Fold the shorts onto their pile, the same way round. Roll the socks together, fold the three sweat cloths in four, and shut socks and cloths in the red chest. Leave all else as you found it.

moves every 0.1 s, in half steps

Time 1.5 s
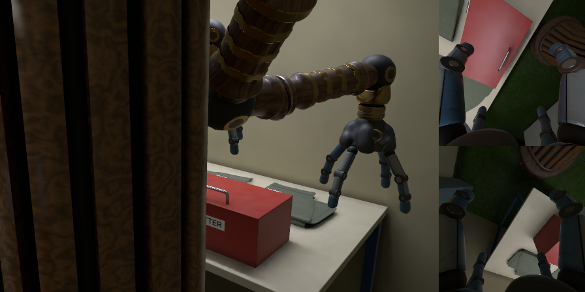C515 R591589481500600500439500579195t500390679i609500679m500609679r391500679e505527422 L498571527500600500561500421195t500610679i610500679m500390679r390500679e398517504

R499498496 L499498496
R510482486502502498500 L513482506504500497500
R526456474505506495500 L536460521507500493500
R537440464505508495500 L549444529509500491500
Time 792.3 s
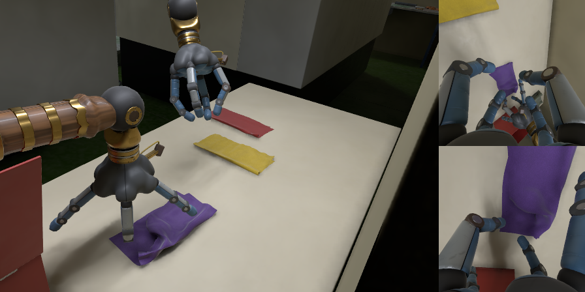C531 R461641390500600500525500403044t500468679i646500657m500532679r354500657e383557322 L498598455527582450594467498049t500535679i560500679m500466679r440500679e436478563

R496516496
R496520496
R496520496
R496516498
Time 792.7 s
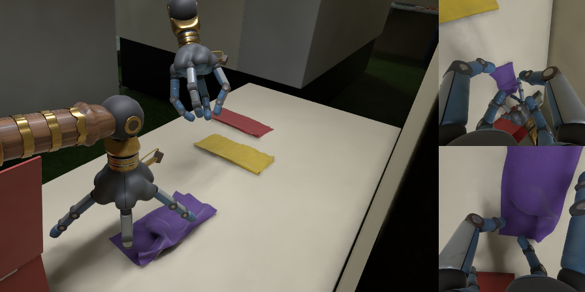C531 R460645390500600500525500403044t500468679i646500657m500532679r354500657e382558322 L498598455527582450594467498049t500535679i560500679m500466679r440500679e436478563

R496514498
R498516500
R498514500
R498508498
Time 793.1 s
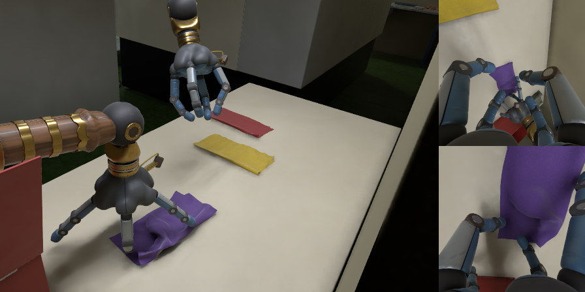C531 R460648390500600500525500403043t500468679i646500657m500531678r354500657e382560324 L498598455527582450594467498049t500535679i560500679m500466679r440500679e436478563

hold
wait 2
Rt500505500m500496501
hold
Rt500505500
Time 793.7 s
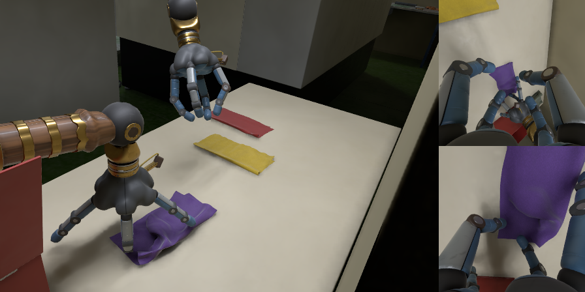C531 R460648390500600500525500403036t500472679i646500657m500528678r354500657e381560324 L498598455527582450594467498049t500535679i560500679m500466679r440500679e436478563

Rt500505500m500496500
Rt500505500m500496500
Rt500505500
Rt500504500m500496501
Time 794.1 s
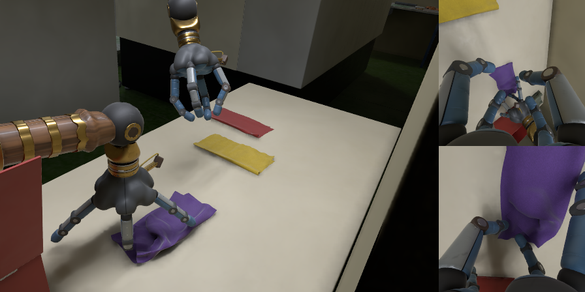C531 R460648390500600500525500403026t500478679i646500657m500523678r354500657e381560324 L498598455527582450594467498049t500535679i560500679m500466679r440500679e436478563

Rt500504500m500497501
Rt500504501m500497501
Rt500504501m500496501
Rt500504500
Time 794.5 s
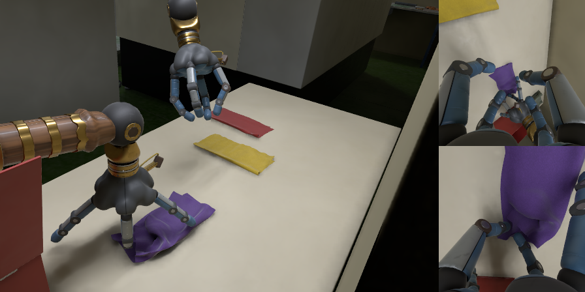C531 R460648390500600500525500403016t500483679i646500657m500518679r354500657e381560324 L498598455527582450594467498049t500535679i560500679m500466679r440500679e436478563

R496504498t500505500m500496501
Rt500506500m500495500
Rm500496500
Rt500505500m500496500
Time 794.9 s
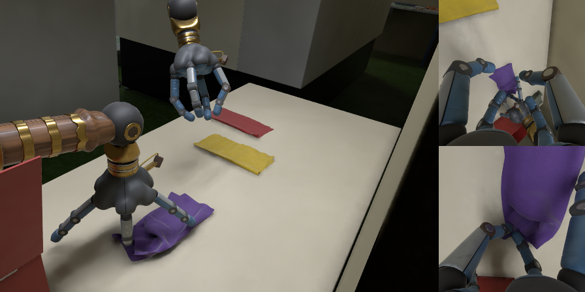C531 R460648390500600500525500403003t500489679i646500657m500512678r354500657e381560323 L498598455527582450594467498049t500535679i560500679m500466679r440500679e436478563

Rt500505500m500496501
Rt500505500m500496501
Rt500506500
Rt500507497i499500501m500493496r500500501
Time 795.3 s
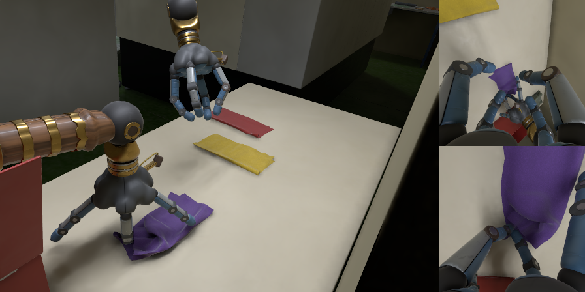C531 R460648390500600500525500403000t500491681i646500657m500510680r354500657e381560323 L498598455527582450594467498049t500535679i560500679m500466679r440500679e436478563

Rt500516491i496500504m500480488r505500505
Rt500524484i493500506m500468478r507500506
Rt500526483i492500507m500465476r509500508
Ri492500506r509500507
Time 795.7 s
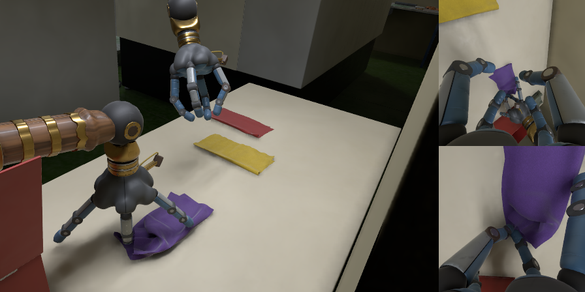C531 R460648390500600500525500403000t500492681i641500662m500509680r360500663e381560323 L498598455527582450594467498049t500535679i560500679m500466679r440500679e436478563

Ri492500506m500467476r508500506
Ri492500506r508500506
Ri492500505r508500505
Ri492500505
